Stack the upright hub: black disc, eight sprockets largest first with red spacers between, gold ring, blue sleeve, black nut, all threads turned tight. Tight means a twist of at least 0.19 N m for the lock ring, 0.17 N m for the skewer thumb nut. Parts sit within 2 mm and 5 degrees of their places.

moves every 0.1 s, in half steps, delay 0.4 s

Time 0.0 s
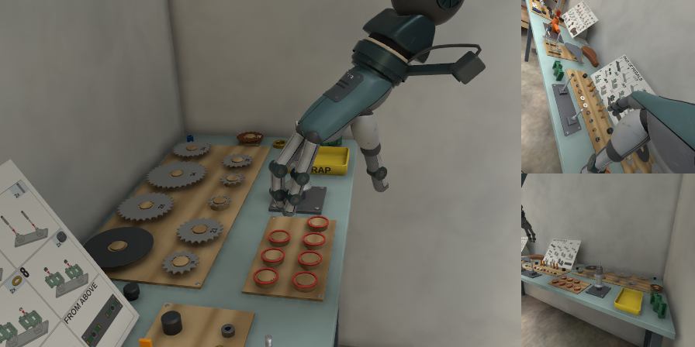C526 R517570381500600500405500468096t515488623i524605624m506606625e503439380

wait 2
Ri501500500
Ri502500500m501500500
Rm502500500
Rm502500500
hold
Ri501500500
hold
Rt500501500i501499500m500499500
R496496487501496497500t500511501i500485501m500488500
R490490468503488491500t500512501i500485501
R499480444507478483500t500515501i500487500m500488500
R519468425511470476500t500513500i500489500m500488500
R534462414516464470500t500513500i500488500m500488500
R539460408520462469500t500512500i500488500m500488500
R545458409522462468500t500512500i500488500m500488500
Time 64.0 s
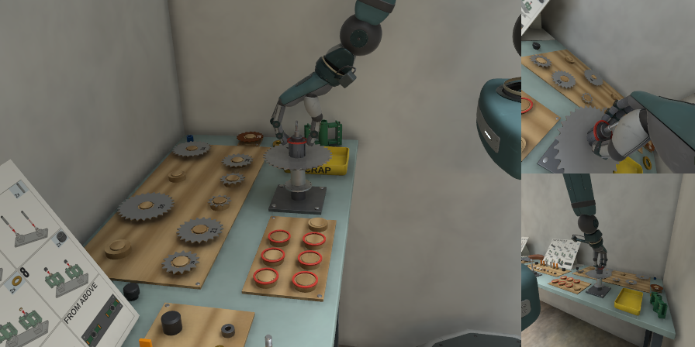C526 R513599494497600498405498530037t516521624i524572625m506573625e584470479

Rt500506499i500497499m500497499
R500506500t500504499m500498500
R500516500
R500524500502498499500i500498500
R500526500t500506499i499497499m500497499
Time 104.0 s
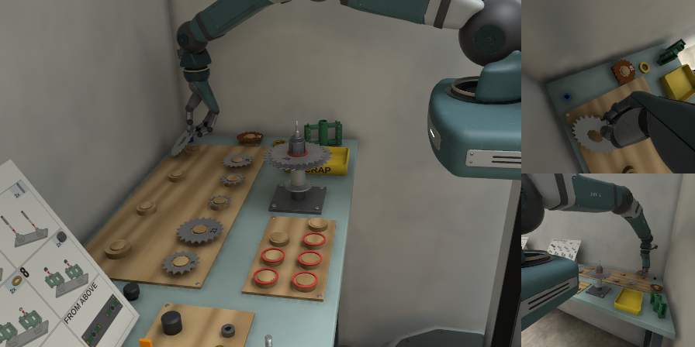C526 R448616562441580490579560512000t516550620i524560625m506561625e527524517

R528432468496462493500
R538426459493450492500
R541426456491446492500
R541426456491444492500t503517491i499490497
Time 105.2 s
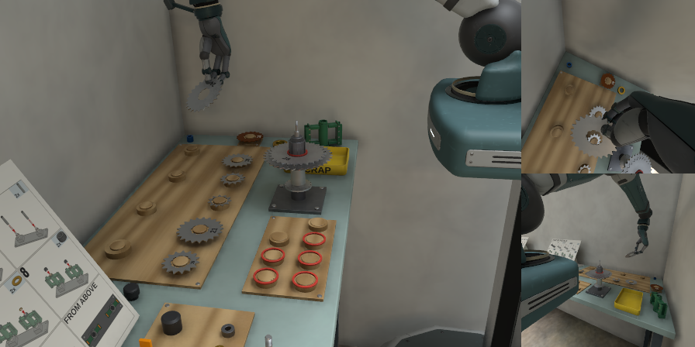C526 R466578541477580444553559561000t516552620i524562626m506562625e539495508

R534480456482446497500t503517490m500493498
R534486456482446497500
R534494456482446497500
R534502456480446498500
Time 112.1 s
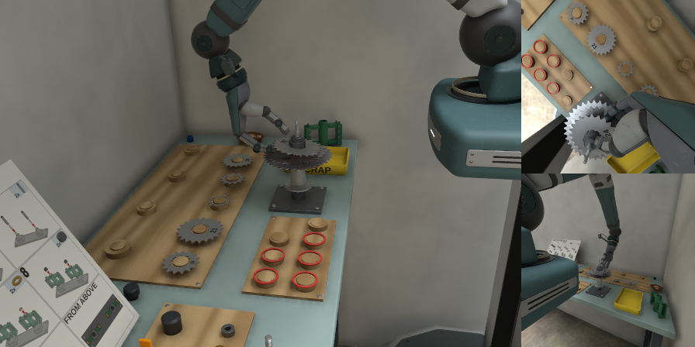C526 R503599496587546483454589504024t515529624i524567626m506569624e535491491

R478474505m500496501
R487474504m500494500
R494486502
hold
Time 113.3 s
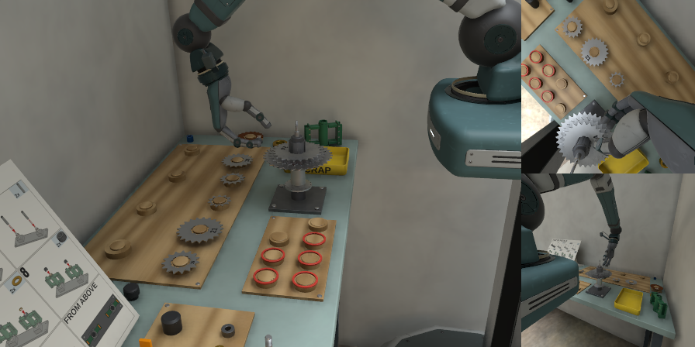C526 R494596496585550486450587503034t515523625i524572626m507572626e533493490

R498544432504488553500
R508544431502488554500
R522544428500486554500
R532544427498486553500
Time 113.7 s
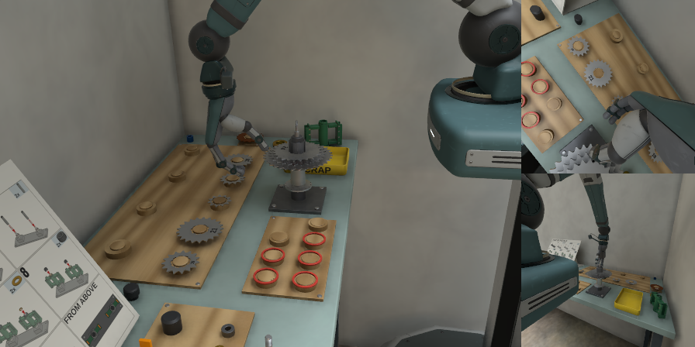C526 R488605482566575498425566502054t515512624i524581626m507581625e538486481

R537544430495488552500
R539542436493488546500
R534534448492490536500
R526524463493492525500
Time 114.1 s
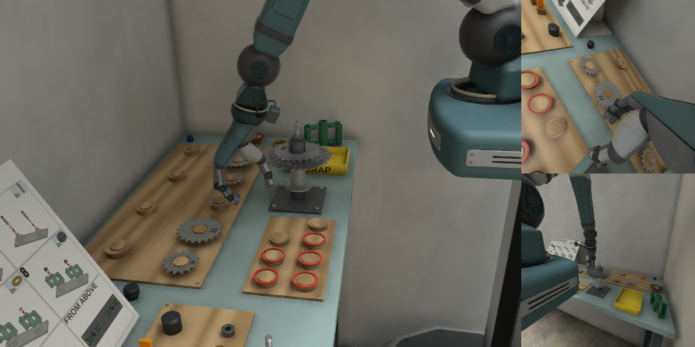C526 R490615468532595503406533494054t515512624i524581626m507581625e544481474

R514512479496496514500
hold
hold
hold
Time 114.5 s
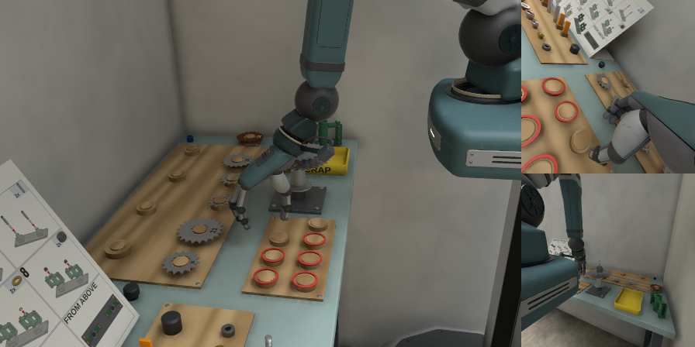C526 R495623456503600501401503485054t515512624i524581626m507581625e541483467

B495500500
B483500500
B468500500
R504498499501500502500 B457500500
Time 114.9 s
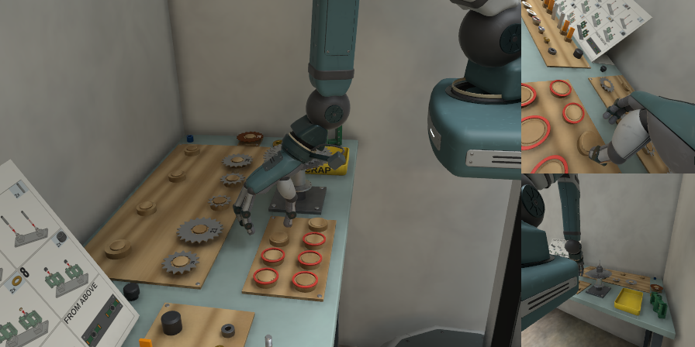C526 R497624454499600500401499484054t515512624i524581626m507581625e540485465

R502498499 B456500500
B465500500
B481500501
hold
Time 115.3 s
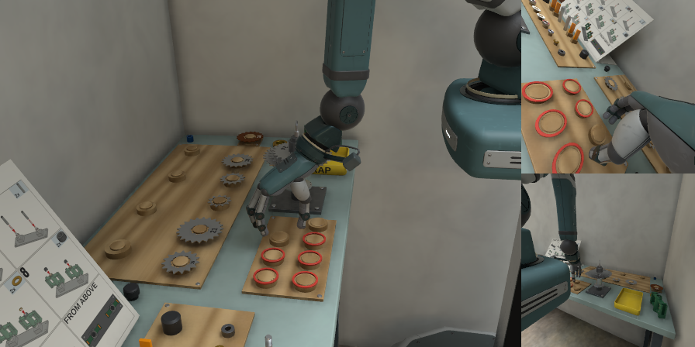C526 R505624452499600500401499484054t515512624i524581626m507581625e546485464

hold
hold
hold
hold
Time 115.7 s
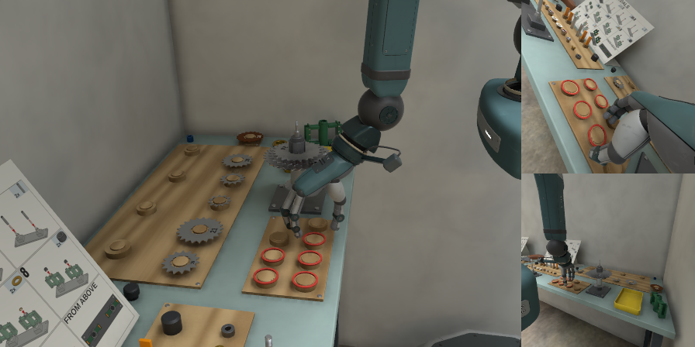C526 R518624449498600500401498484054t515512624i524581626m507581625e560485460

hold
R498512501
R499524503
R499526503
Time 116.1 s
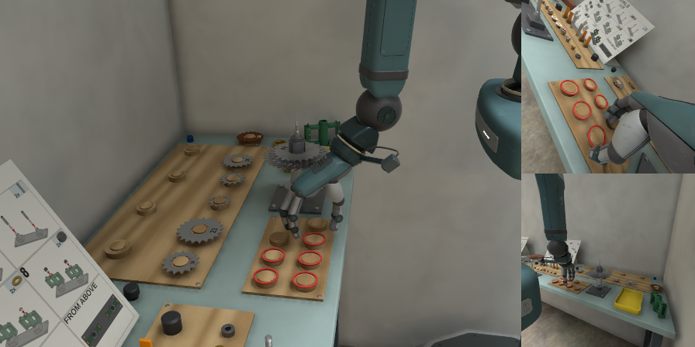C526 R517624449498600500401498484054t515512624i524581626m507581625e560485460

R500522500
hold
R500504500
hold
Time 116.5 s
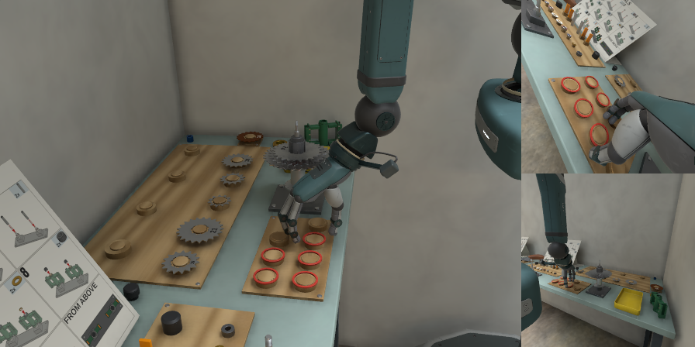C526 R517627450499600500401499484054t515512624i524581626m507581625e558487460

hold
Rt500506500i500495500m500495500
hold
Ri500495500m500495500
Rt500504500i500494500m500495500
Rt500504500m500495500
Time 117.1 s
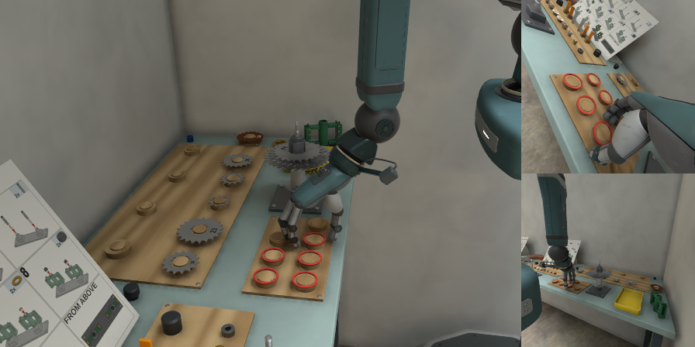C526 R517630450499600500401499484054t515512624i524581626m507581625e555490460

Rt500504500
Rt500503499i500498499
Rt500507499i499496499m500497499
Rt500509498i499495499m500496498
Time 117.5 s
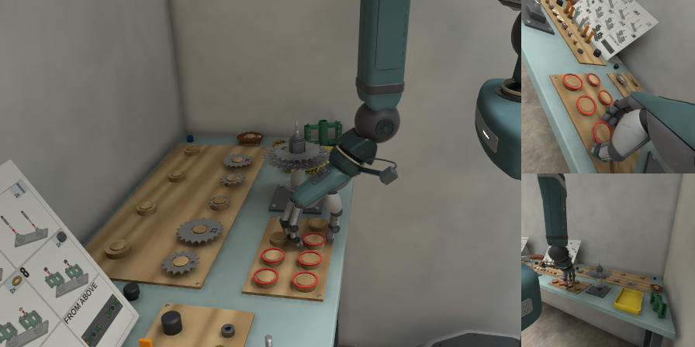C526 R517630450499600500401499484043t515518625i524575626m507576625e555490460

R500496500
R500488500
R500468500t501509498i500495499m500495499
R501448502
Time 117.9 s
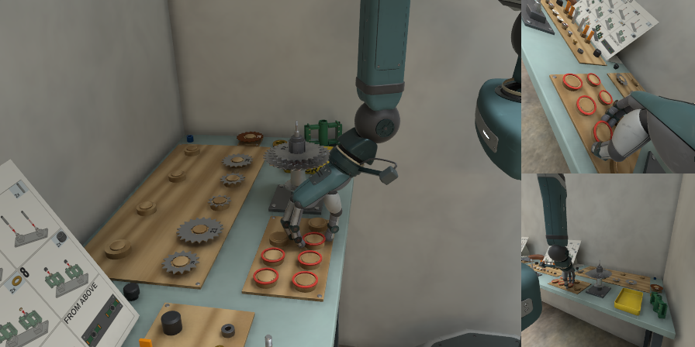C526 R517630450499600500401498484037t515520624i524572625m507573625e556490460

R500422508500502500500
R499404517500504500500
R498398534500508500500
R496402549500514500500
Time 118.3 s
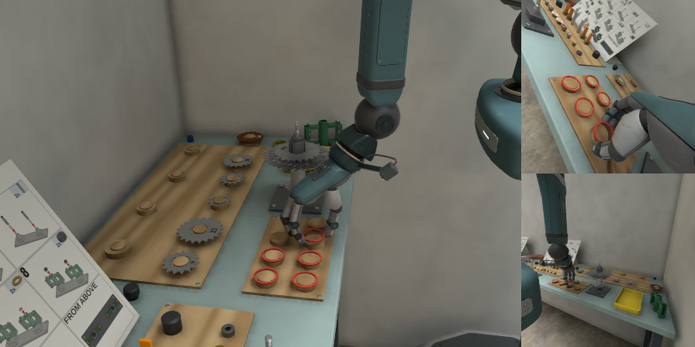C526 R517626450499600500401498484036t515521624i524572625m507572625e558487460

R495404558500516500500
R494406563502516499500
R493412571501518497500
R491424580501522497500
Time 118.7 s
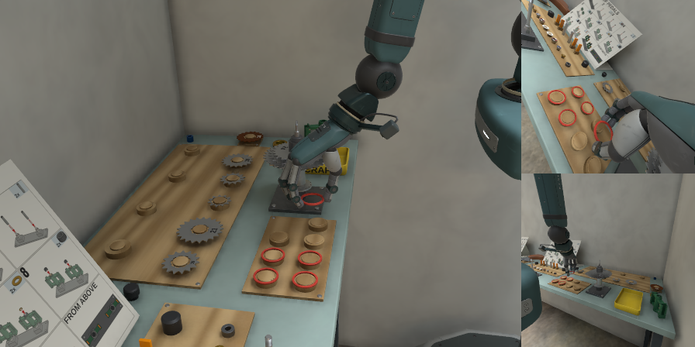C526 R516608453498600500401498487036t515520624i524571625m507572625e576473465

R490450595500526500500
R489478606502528499500
R489512606502526499500
R490538597502522499500
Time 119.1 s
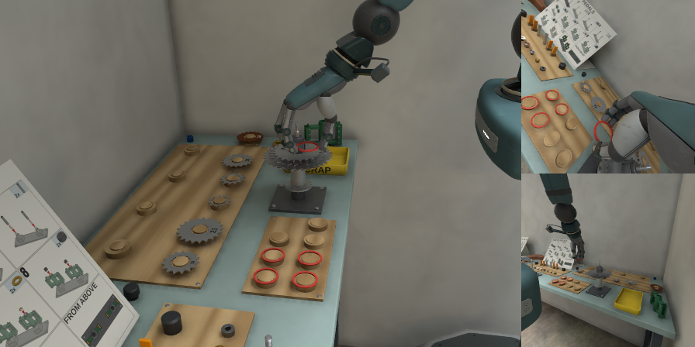C526 R515588466498600500400498500036t515520624i524571625m507572625e597465470

R495560564502514499500
R499568532
R501558510
R501542504
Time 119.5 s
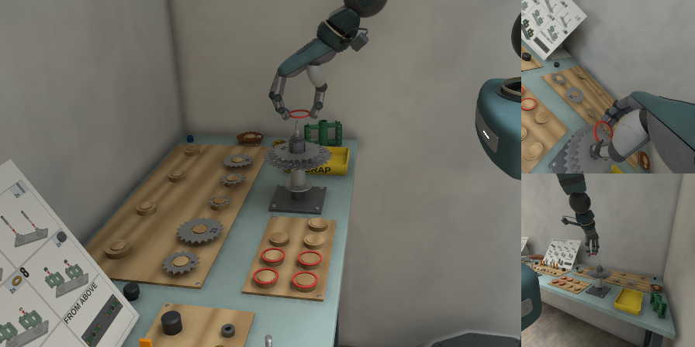C526 R513582486499600500402499519036t515520624i524571625m507572625e600464473

R501522502
hold
hold
hold
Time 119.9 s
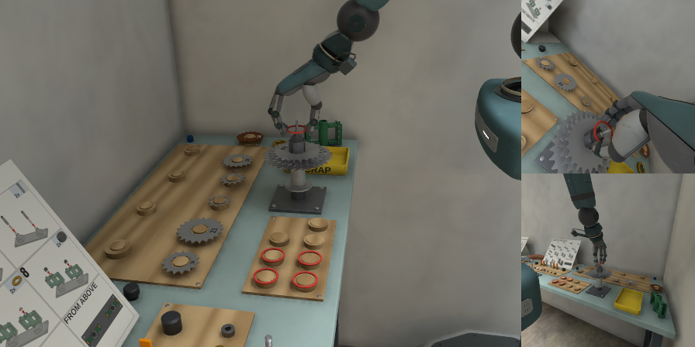C526 R513594494499600501403499525036t515520624i524571625m507572625e588468478

R500506500
R502510499501500502500
R502508499
R500504500
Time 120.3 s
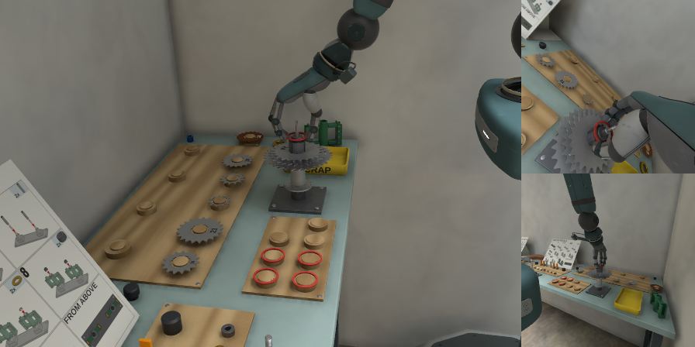C526 R513597494499600501403499525036t515520624i524571625m507572625e585469478

R500504500
Rt502509499
hold
R500502500
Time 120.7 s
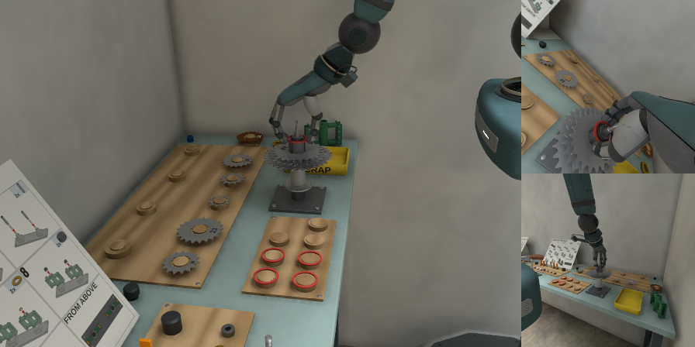C526 R513598494498600501403498525036t515520624i524571625m507572625e584469479

hold
R500502500
Rt500508499m499496499
hold
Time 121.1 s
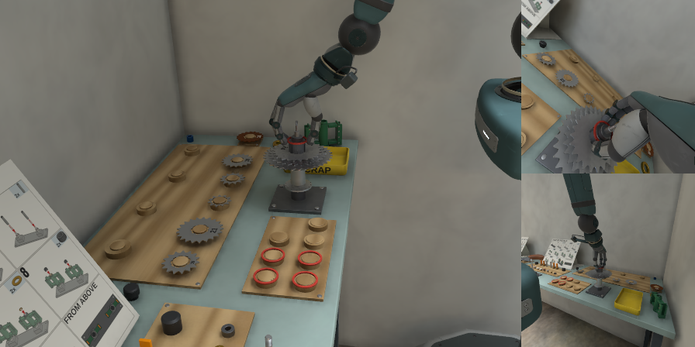C526 R513599494498600501403498525036t516520624i524571625m507572625e584470479

Ri499496499m500497499
Rt500507499
R500502500
R500512500499500498500
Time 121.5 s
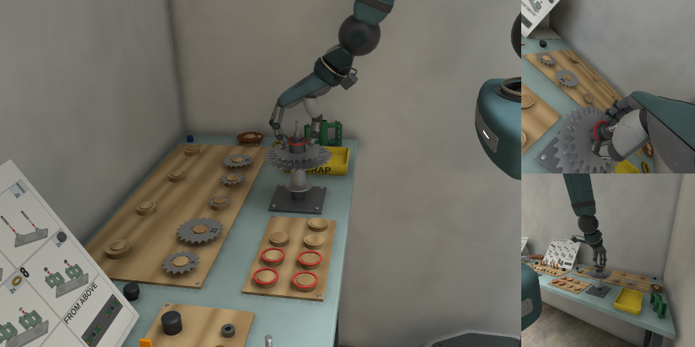C526 R513599494498600501403498525036t516520624i524571625m506572625e583470479

R500522500t500508499
R500518500
hold
hold
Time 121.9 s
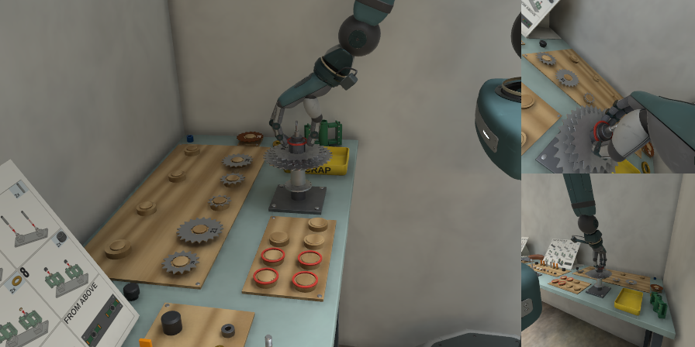C526 R513600494499600501403498525037t516520624i524571625m507572625e582470479

hold
Rt501506499i500497500
Rt500502500i500499500m500499500
Rt500499500i500501500m500501500
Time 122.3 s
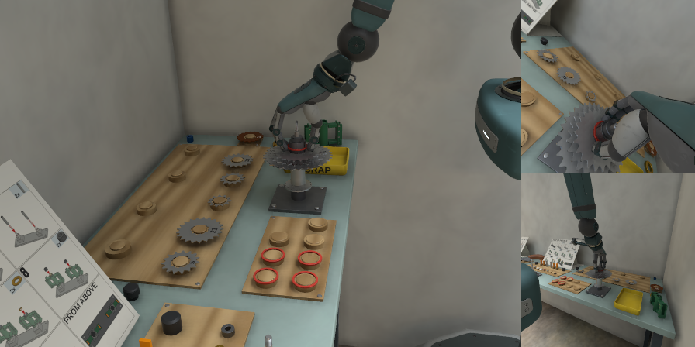C526 R513602494499600501403499525036t515520624i524571625m507572625e580471480

Rt500497500i500503500m500503500
Rt500495500i500505500m500505500
Rt500494500i500506500m500506500
Rt500494500m500504500
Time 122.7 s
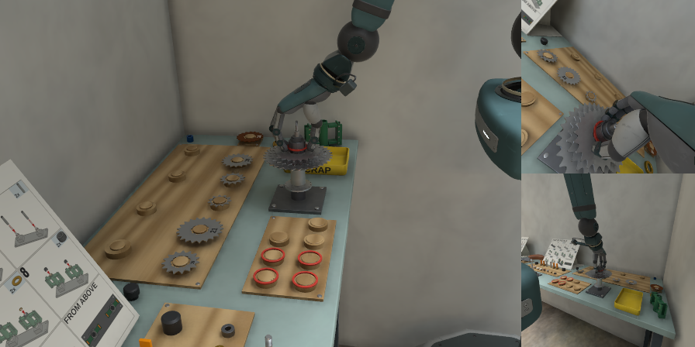C526 R513602494499600501403499525037t515520624i524572625m507573625e580471480

hold
R500498500t500497500
R500484500
R500472500t499500500
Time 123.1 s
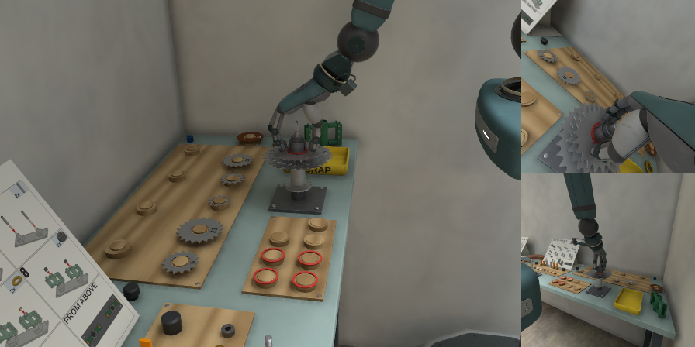C526 R513602494499600501403499525049t515514624i524578625m507579625e580471480

R500478500t500502500
hold
hold
hold
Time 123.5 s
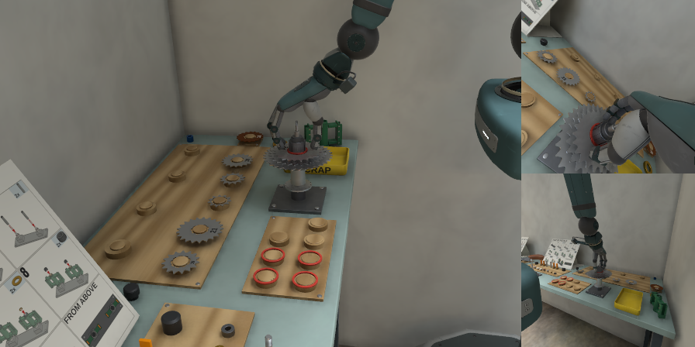C526 R513600494499600501403499525052t515512624i524579625m507579625e581471479

Rt500494500i500507500m500507500
Rt500482500i500519500m500518500
Rt500478500i500524500m500524500
Rt500483499
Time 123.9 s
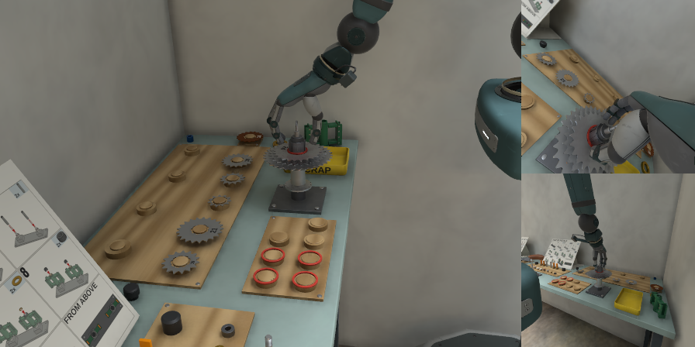C526 R513599494499600501403499525050t515514624i524579625m507579625e584470479

Rt500491499
hold
R497498499
R486492483500496500500
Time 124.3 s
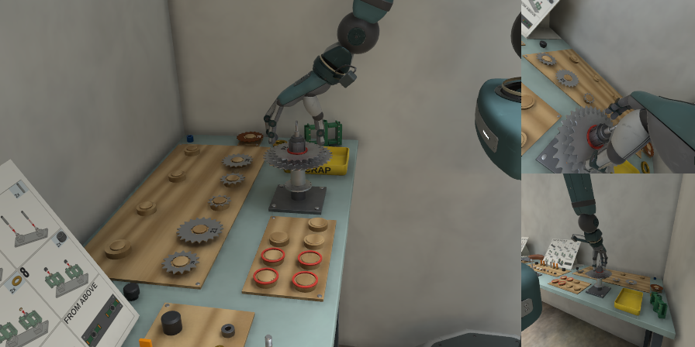C526 R513599494499600501403499525094t515493624i524603625m507601625e584470479

R471486467500490500500t500499500
R452484448500486500500
R438488435499482498500
R428500430500482500500
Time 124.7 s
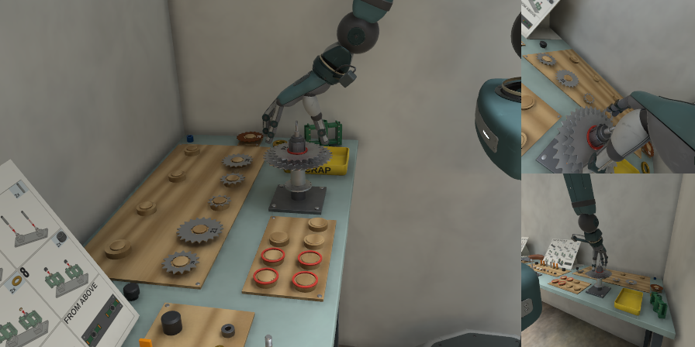C526 R512598493499600501403499524096t515490624i524603625m507604625e584470479

R422514432498482501500
R420530437498486501500
R421546443498488501500
R424558452499490503500
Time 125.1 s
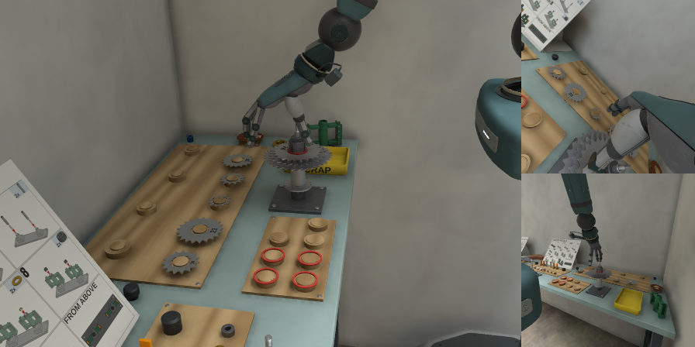C526 R502596483500600501401500513096t515489623i524602625m507604625e582470476

R426564458499492503500
R428568464501494502500
R429570466500494500500
R434568468500494500500
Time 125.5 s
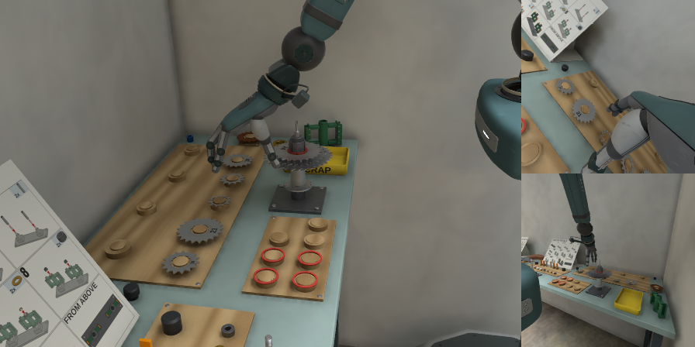C526 R485603470500600500400500503096t515489623i524602625m507604625e568478472

R441564470499496503500
R461556481499498503500
R481546491
R491530499
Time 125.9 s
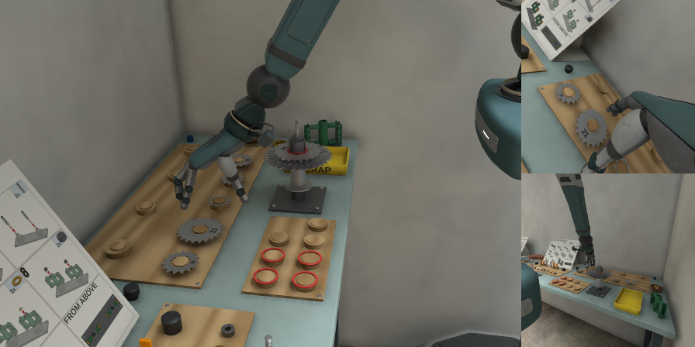C526 R469617463501600500400501498096t515489623i524602625m507604625e553492469

R494516502
R490504503
R489500504
R492500509
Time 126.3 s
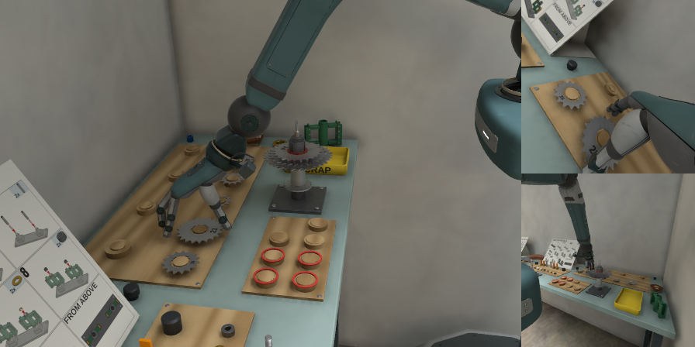C526 R462628459500600500400500496096t515489623i524602625m507604625e544504467

R498500513500502500500t500502501
R498500515t500504501
R500500515500502500500
R507500510t499505501
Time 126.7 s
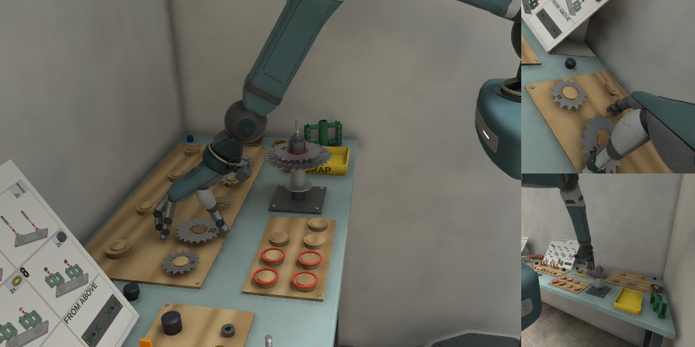C526 R460629460500600500400500496096t515487623i524602625m507604625e543507467

R514500504
R516500497t499504501
R514500491t500501500
Rt500499500
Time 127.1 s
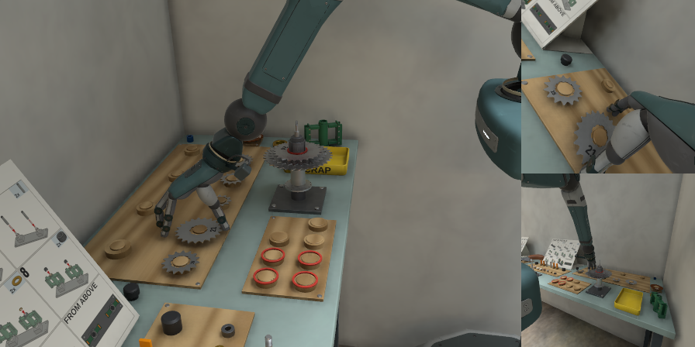C526 R460629463500600500400500498096t516487623i524602625m507604625e543507468

R503500497t500498500
hold
hold
R500498500
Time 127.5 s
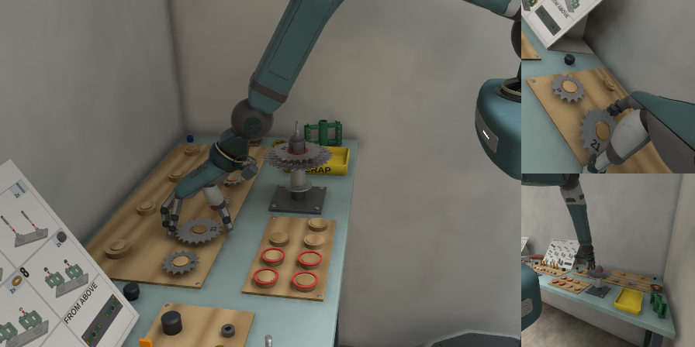C526 R464629462500600500400500498096t515492624i524602625m507604625e543505468

hold
hold
hold
Rt500510501i500491500m500494500
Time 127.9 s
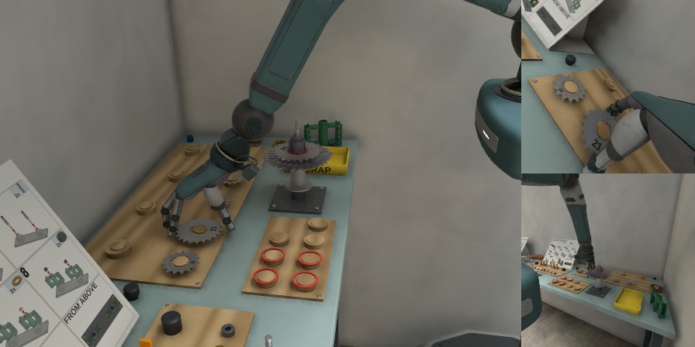C526 R464629462500600500400500498096t515489624i524603625m507604625e544505468

hold
Rt500506500i500497500
Rt500498500i500507499m500494500
Rt500502501i500498501m500498501
Rt500507501i499494500m500497500
R500498500
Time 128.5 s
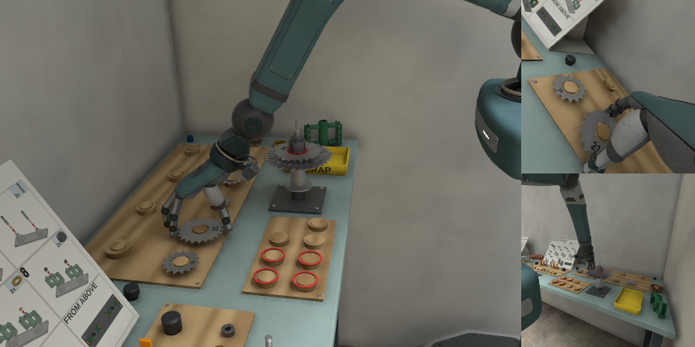C526 R464629462500600500400500498087t515496625i524596626m507600625e544505468

R500494500i500497500m500497500
R500488500i500497501
R501480502
R501480502t500505501i500496501
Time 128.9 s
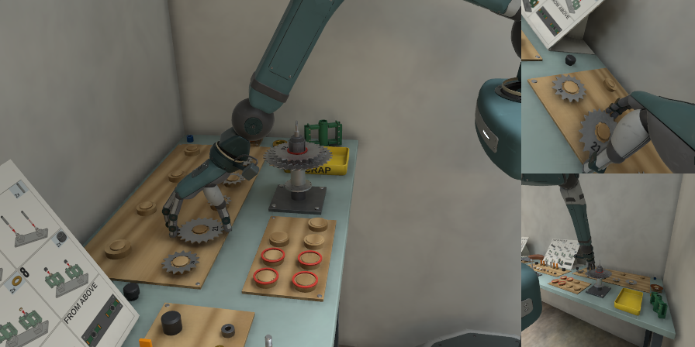C526 R464629462500600500400500498085t515497625i524597626m507597625e544505468

R500488500
hold
hold
hold
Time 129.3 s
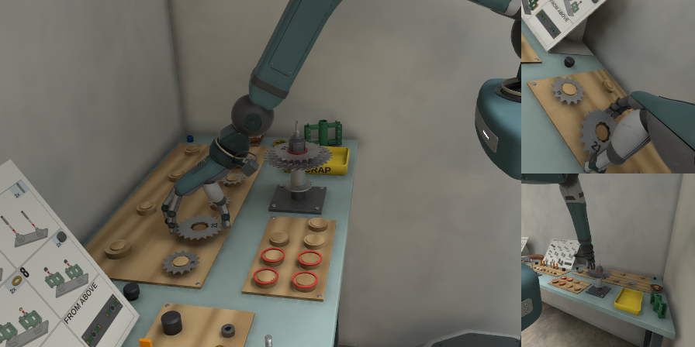C526 R464627462500600500400500498085t515497624i524597626m507597625e545503468

R511478507
R521454514501502502500
R532428522
R539412525500504500500
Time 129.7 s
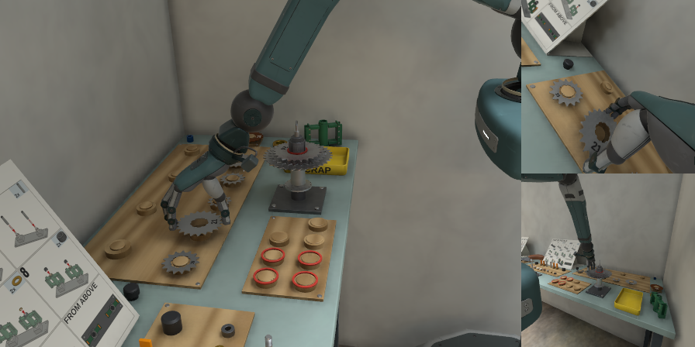C526 R463625462500600500400500498085t515496625i524597626m507596625e545502468

R542404529499504498500
R545402530499506498500
R545402530500506500500
R547404531502506499500
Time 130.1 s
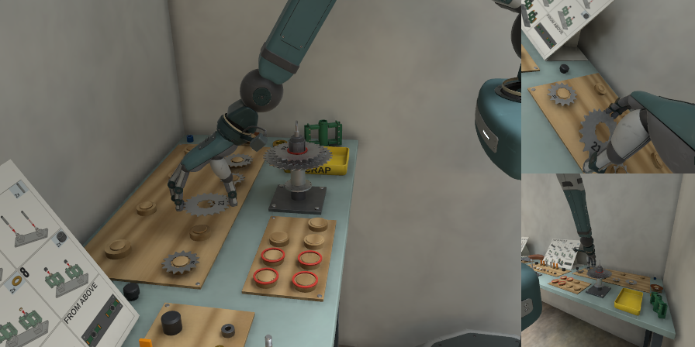C526 R468614465499600500400499499085t515496625i524597626m507596625e551495469

R556410537501506497500
R561418542501508497500
R572434549501510497500
R580454555502512499500
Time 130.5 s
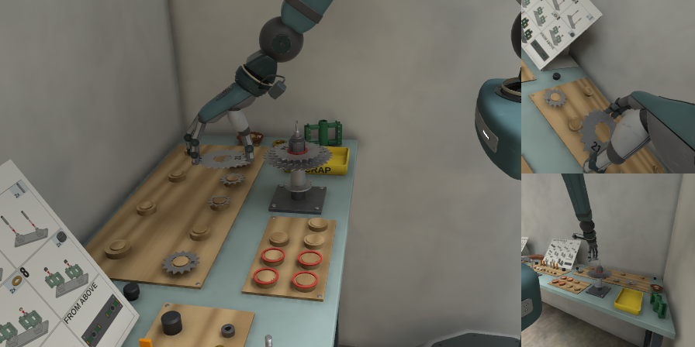C526 R478594471498600500400498503085t515496625i524597626m507596625e566479471

R585490557502514499500
R585524559501516497500
R580546557501516497500
R570554551502514499500
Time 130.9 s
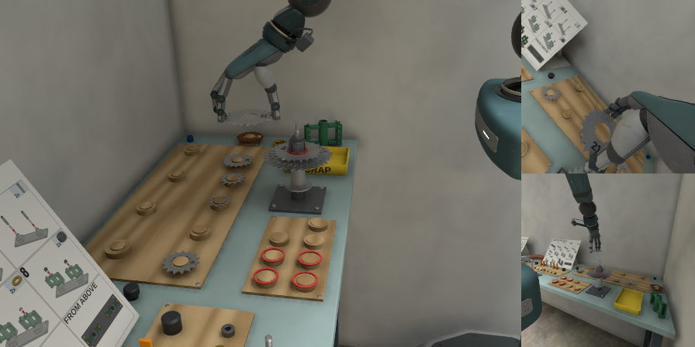C526 R494577481499600501401498511085t515496625i524597626m507596625e590467473

R544560534502510499500
R517564516
R502556506
R501540502
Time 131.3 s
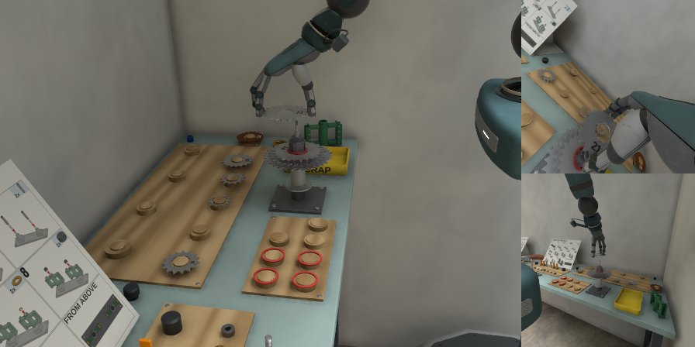C526 R509583491499600502402499520085t515496625i524597626m507596625e595465475

R503518501
R501506502
hold
hold
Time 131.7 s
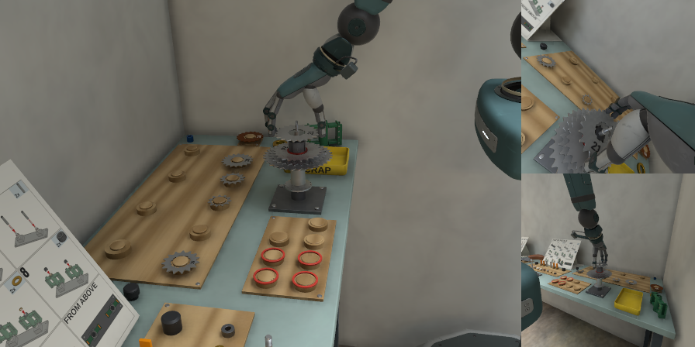C526 R513596494499600502403499523085t515496625i524597626m507596625e588468478

R500502500
R499506498499500498500
R497506499
R498504501t501506501i499496500
R501502502
